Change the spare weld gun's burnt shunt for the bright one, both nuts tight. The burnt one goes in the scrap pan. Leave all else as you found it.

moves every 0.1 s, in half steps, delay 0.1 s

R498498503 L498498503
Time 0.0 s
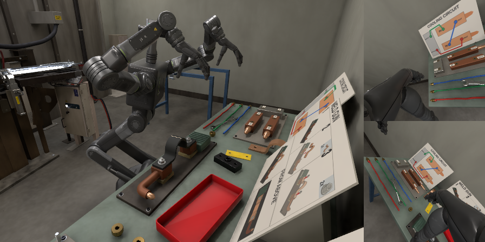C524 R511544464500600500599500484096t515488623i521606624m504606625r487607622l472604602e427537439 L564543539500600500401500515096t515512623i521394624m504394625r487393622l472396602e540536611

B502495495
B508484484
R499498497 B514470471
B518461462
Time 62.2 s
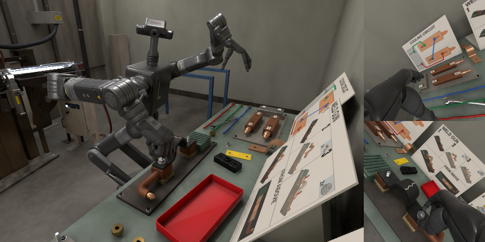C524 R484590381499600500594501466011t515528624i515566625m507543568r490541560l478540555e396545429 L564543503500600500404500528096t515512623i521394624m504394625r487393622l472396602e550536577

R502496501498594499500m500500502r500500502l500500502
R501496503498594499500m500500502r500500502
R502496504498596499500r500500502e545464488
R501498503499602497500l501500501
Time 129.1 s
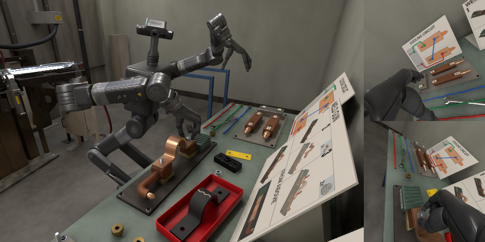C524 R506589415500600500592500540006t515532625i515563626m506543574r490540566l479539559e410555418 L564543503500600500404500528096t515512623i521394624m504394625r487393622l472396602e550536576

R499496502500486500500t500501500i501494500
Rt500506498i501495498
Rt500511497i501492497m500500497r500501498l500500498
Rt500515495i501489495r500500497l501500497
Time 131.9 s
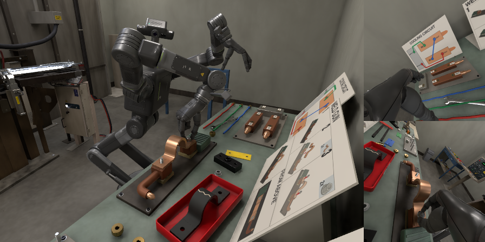C524 R506590415499600500410499457006t516532625i516561626m507545563r490542556l478542551e456515429 L564543502500600500404500528096t515512623i521394624m504394625r487393622l472396602e550536576

Rt500498500i500502500
R499498502501490498500t500495500i499505500m500500502r500499502l500499501
R499498502501450498500i499504500m500498504r500499504l500498503
R499498502500408500500t499498500i499502500m500497505r500499503l501498506
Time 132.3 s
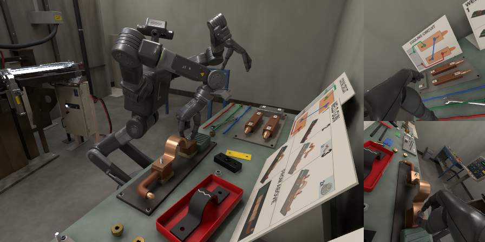C524 R506590415500600500411500454012t516528625i516566626m507545564r490542557l478541552e454515429 L564543503500600500404500528096t515512623i521394624m504394625r487393622l472396602e550536576

R498496503500380500500m500498505r500499506l500499504
R496496502500376500500m499501507l500500503
R497496501500378500500m499502505r500500504l500500502
R499498502498380499500r500500502
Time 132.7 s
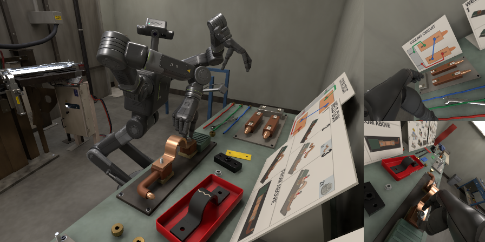C524 R506590415500600501460501408013t515527625i515567626m506542571r490540563l478540557e442518426 L564543503500600500404500528096t515512623i521394624m504394625r487393622l472396602e550536576

R501498503498386499500m500500501r500500502l501500501e385592472
R501498506498394499500m500500501l501500501e395548505
R500496504499398502500e406512528
R498496503499400502500l500499501
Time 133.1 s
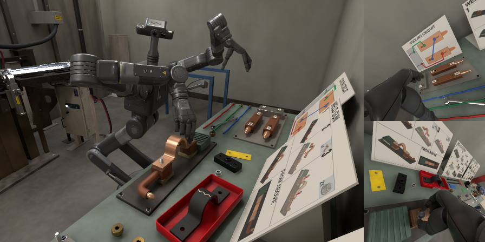C524 R506590415500600501535501406013t515527625i515567626m506543574r490540566l479540559e420532421 L564543502500600500404500528096t515512623i521394624m504394625r487393622l472396602e550536576

R498496503500400500500
R499496502499402497500e446542511
R498496499499404497500
R498496499499404497500e484580480
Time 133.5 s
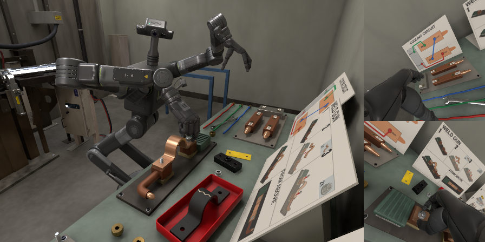C524 R506590416499600500586501448013t515527625i515567626m506543574r490540566l479539560e406537426 L564543503500600500404500528096t515512623i521394624m504394625r487393622l472396602e550536576

R497496501500400500500e507594467
R501498503499392502500t500505500i500495500
R501498503499386502500t500506500i500494500
R501498503498394499500t500506500i501493500
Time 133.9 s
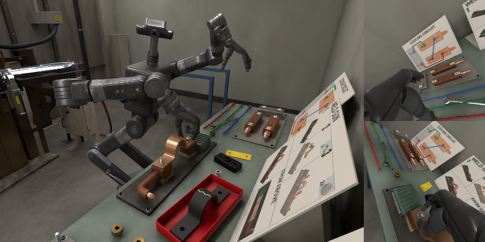C524 R505590415500600500599500512011t515528625i515566626m506543574r490540566l479539560e406552421 L564543503500600500404500528096t515512623i521394624m504394625r487393622l472396602e550536576

R500496504499430497500t500506500i501493500
Rt500503499i500497499
R496496502499496502500t500508497i501494497m500500499r500500499l500500499
Rt500512496i501490496m500500497r500500497l501500497
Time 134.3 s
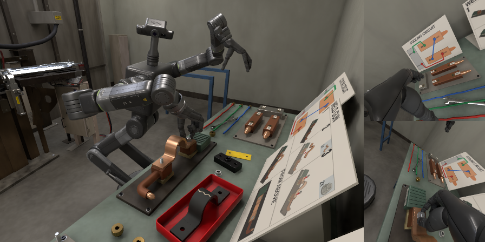C524 R506590415501600500582499558005t516531626i516560626m506544574r490540566l479539560e415558416 L564543502500600500404500528096t515512623i521394624m504394625r487393622l472396602e550536577

Rt500513496i502488496
R499496502m500500497r500500497l501501497
Rm500500497r500500497
R499496502500532500500m500500497r500500497l500500498
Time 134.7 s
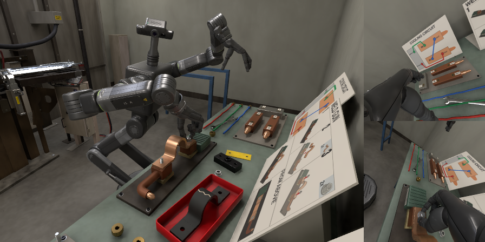C524 R506590415500600500582500558004t516533624i516560625m506544571r490540562l479540556e415558416 L564543503500600500404500528096t515512623i521394624m504394625r487393622l472396602e550536577

R499496502500578500500m500500497r500500497l500500498
R498496503498606499500
R496496502498608499500m500500497r500501497l500501498
R497496501498604499500e472410541
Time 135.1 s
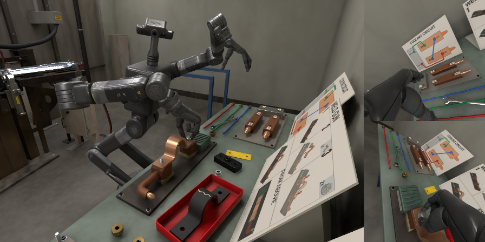C524 R506590416500600500599500512004t513533624i516560626m506544567r491540559l479540554e407552420 L564543503500600500404500528096t515512623i521394624m504394625r487393622l472396602e550536577

R500498500500600500500t504511497m500500497l500501498e493398538
R499498502500598500500m500500497r499501499
R498498503500596500500
R497496501498600499500
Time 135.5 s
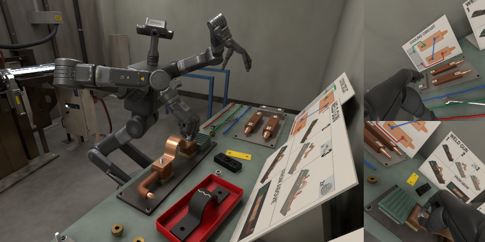C524 R506590415500600501586501448004t514534624i516560626m506544564r490541557l478541551e405536426 L564543503500600500404500528096t515512623i521394624m504394625r487393622l472396602e550536576

R497496501497604501500m500501499r500501499l500501499
R496496502499608502500
R498498503500612500500
R498498503500618500500
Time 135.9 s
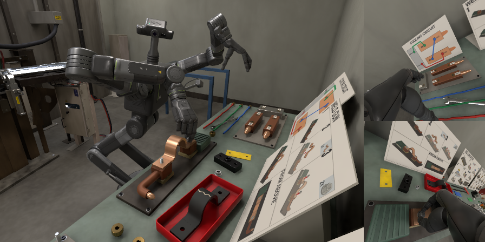C524 R506590415500600501523501403004t516533624i516560626m506545562r490542556l478542551e424525424 L564543503500600500404500528096t515512623i521394624m504394625r487393622l472396602e550536576

R498496503500620500500
R498496503500622500500
R498498503500624500500
R498498503500622500500
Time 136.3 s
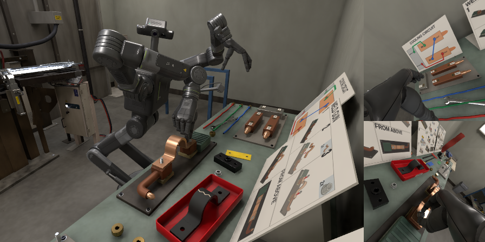C524 R506590415500600500454500411004t516533624i516560626m506545562r490542556l478542551e441516427 L564543503500600500404500528096t515512623i521394624m504394625r487393622l472396602e550536576

R498496503500614500500t500508498i501492498
R498496503500576500500t500502499i500498499
R498496503500536500500t500499500i500501500
Ri500501500
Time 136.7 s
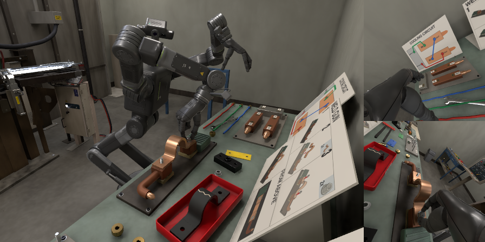C524 R506590415500600500410500456005t516533624i516561626m506545562r490542556l478542551e457513431 L564543502500600500404500528096t515512623i521394624m504394625r487393622l472396602e550536576

Rt501498500i500502500
Rt500498500
R499498502500488500500t500495500i500504500m500500502r500499502l500499501
R499498502500450500500t499496500i499503500m500499505r500499504l500498504
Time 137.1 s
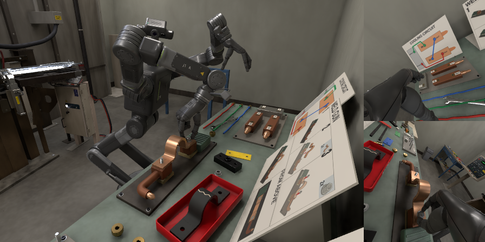C524 R506590415500600500410500457009t516530625i516564626m506545562r490542556l478542551e457513431 L564543503500600500404500528096t515512623i521394624m504394625r487393622l472396602e550536576

R496498502500408500500t499498500m500497506l501497504
R496496502500382500500m500499504r500499506l501499505
R498496503500376500500m500500502
R501498503500376500500m500500502r500499505l500500503
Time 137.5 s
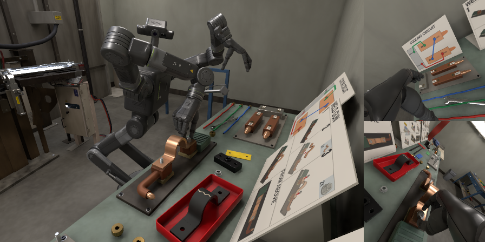C524 R506590415500600500450500413013t515527625i515567626m506543568r490541562l479539556e448513429 L564543503500600500404500528096t515512623i521394624m504394625r487393622l472396602e550536576

R501498503500378500500m500500502r500500502
R501498503500380500500m500500502r500500502l500500502e376564486
R500498504498382499500m500500502e380546510
R498496503498388499500m500500502
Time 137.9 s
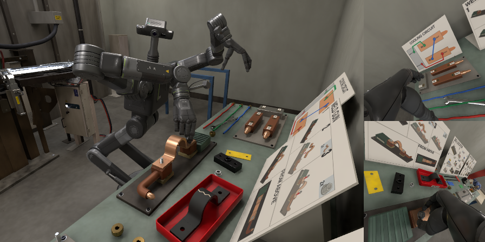C524 R506590415500600501529501404012t515527625i515567626m506543570r490540566l478539559e425526423 L564543502500600500404500528096t515512623i521394624m504394625r487393622l472396602e550536576

R497496505498392499500m500500502e409544516
R499496502500400500500m500500502
R497496501500404500500
R498496499500406500500m500501502e471572486
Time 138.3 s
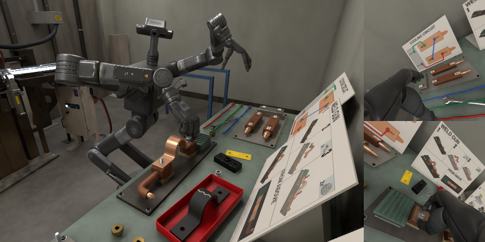C524 R506590416499600500584501446012t515527625i515567626m507543573r490540566l478539559e408533426 L564543503500600500404500528096t515512623i521394624m504394625r487393622l472396602e550536576

R500496500498404499500e490606468
R501498503498400499500e514610459
R501498503500392500500t500506500i501494500
R499496502500384500500
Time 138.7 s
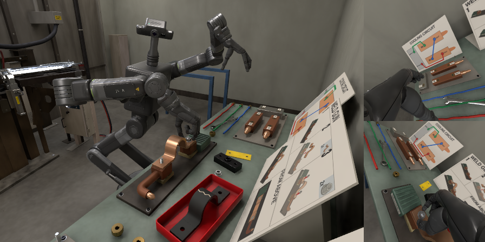C524 R506590415500600500599500517011t515528625i515565626m507544574r490540566l478539559e407553420 L564543502500600500404500528096t515512623i521394624m504394625r487393622l472396602e550536576

R501496503500402500500t500506500i501493500
R501496503498444499500t500505500i500498500
R498498503498482499500t500504499i500496499
Rt500509497i501492497m500500498r500500498l501500499
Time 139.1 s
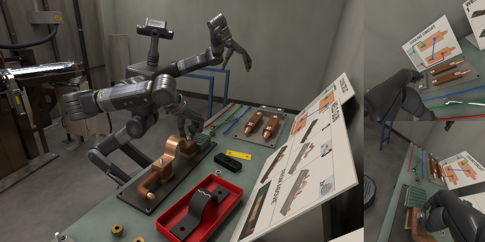C524 R506590415501600500582499558005t516532625i516561626m507544574r490540566l478539559e415559416 L564543503500600500404500528096t515512623i521394624m504394625r487393622l472396602e550536576

Rt500513496i502488496m500500497r500500497l501500497
Ri502488496m500500497r500500497
Rm500500497r500500497l501500497
R499496502499508502500t500512496m500500497r500500497
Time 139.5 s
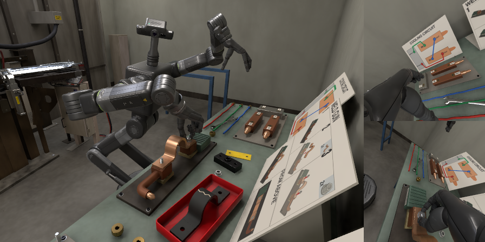C524 R506590415501600500582499558004t515533625i516560626m507544571r490540563l479539556e415559416 L564543503500600500404500528096t515512623i521394624m504394625r487393622l472396602e550536577

R499498502499546502500m500500497r500500497l500500498
R499498502500588500500
R496496502500608500500t501512496m500500497r500500497l500500498
R497496501498608499500e457408546
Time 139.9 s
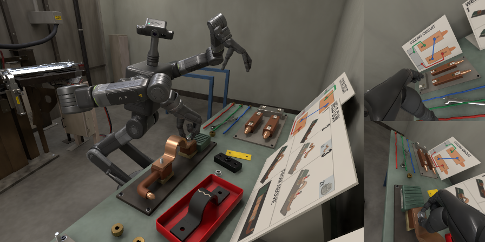C524 R506590415500600500597500524004t514533624i516560626m507544568r490540560l479540554e409555418 L564543503500600500404500528096t515512623i521394624m504394625r487393622l472396602e550536576

R499498502498602499500t503511497m500500497r500501498l500501498e477388547
R499498502498596499500
R499498502498592499500m500500497r500501499l500501499
R499498502500594500500e537460497
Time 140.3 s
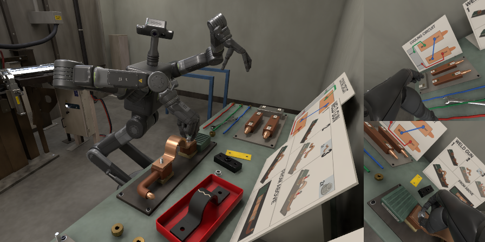C524 R506590415500600500591500459004t514533624i516560626m507544565r490541558l478540552e405537426 L564543503500600500404500528096t515512623i521394624m504394625r487393622l472396602e550536576

R499498502500600500500t503511497m500501498r499501499l500501499
R497496501500604500500
R496496502497610501500
R496496502499614502500r500501499
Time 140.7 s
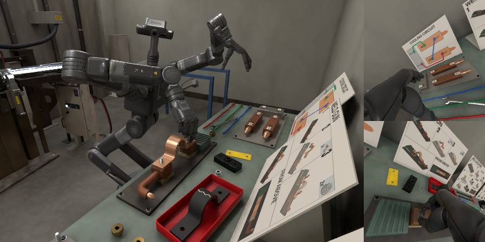C524 R506590415500600501546501411004t515533624i516560626m507545562r490542557l478542551e414530425 L564543503500600500404500528096t515512623i521394624m504394625r487393622l472396602e550536576

R498498503500618500500
R498498503500620500500
R498498503500622500500
R498498503500624500500
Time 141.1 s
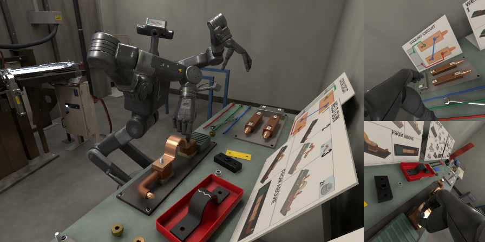C524 R506590415500600500469500405004t516533624i516560626m507545562r490542556l478542551e437518426 L564543503500600500404500528096t515512623i521394624m504394625r487393622l472396602e550536576

R498498503500622500500
R498496503500608500500t501507498i501493498
R498496503500566500500t500501500i500499500
R498496503500528500500t500499500i500501500
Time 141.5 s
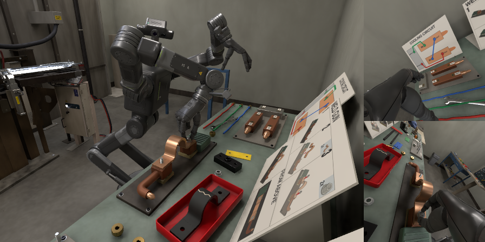C524 R506590415500600500412500452005t516533624i516561626m507545562r490542556l478542551e455513430 L564543502500600500404500528096t515512623i521394624m504394625r487393622l472396602e550536576

R497498505500506500500t500499500i500501500
R498498503t500498500i499502500
Rt500498500i499502500
R500498500501482498500t500496500i499504500m500499503r500499502l500499502
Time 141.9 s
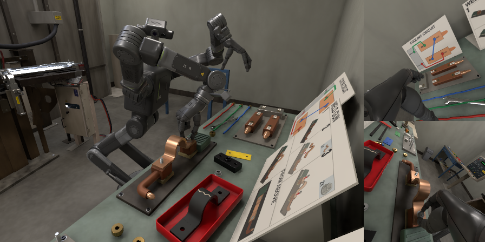C524 R506590416499600500409499458008t515531625i516563626m507545562r490542556l478542551e457513431 L564543503500600500404500528096t515512623i521394624m504394625r487393622l472396602e550536576

R499498502501440498500m500499504r500499504l500499503
R496496502500400500500m500499508l501497504
R496496502500380500500i500501499r500499506l501499505
R499498502498378499500m500500503
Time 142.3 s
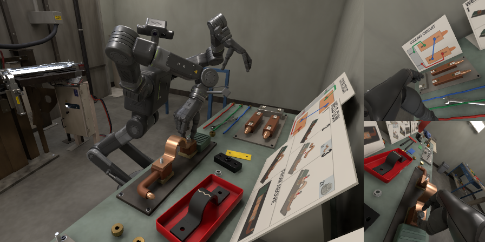C524 R506590415500600500437500422012t515527625i515567626m507543569r490541560l478539555e451513429 L564543503500600500404500528096t515512623i521394624m504394625r487393622l472396602e550536576

R501498503498378499500m499500502r500499505l500500503
R500498504498376499500m499500502r500500502e374580468
R500498504500378500500r500500502l500500502e375560492
R500498504500382500500m500500502e384546512
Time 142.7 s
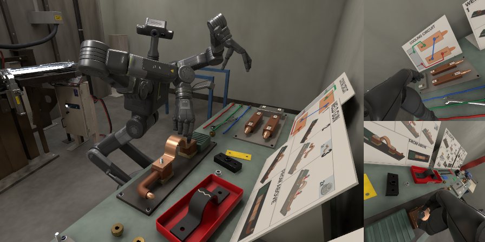C524 R506590415500600500514500401013t515527625i515567625m506543572r490540565l478539558e429523424 L564543503500600500404500528096t515512623i521394624m504394625r487393622l472396602e550536576

R498496503497390501500t499500500m500500502
R498496503498394499500
R497496501500400500500
R498496499500404500500
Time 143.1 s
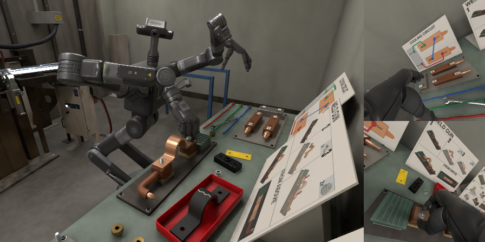C524 R506590416500600500577500436012t515527625i515567625m506543574r490540566l478539560e410532426 L564543503500600500404500528096t515512623i521394624m504394625r487393622l472396602e550536576

R498496499498408499500e475572484
R500496500498404499500e494596468
R501498503500400500500t500502500i500501501
R501498503500390500500t500506500i500497501
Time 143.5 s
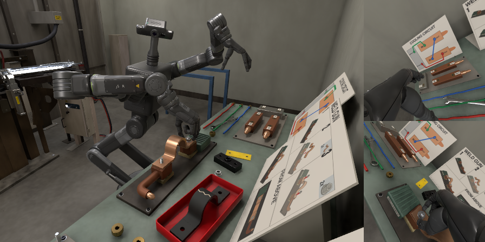C524 R506590415500600500600500494012t515528625i515567625m506543574r490540566l478539560e404545424 L564543503500600500404500528096t515512623i521394624m504394625r487393622l472396602e550536576

R499498502500384500500i500496500
R500498504498410499500t500505500i500493500
R498498503500454500500t500500499i500493500
Ri500494500
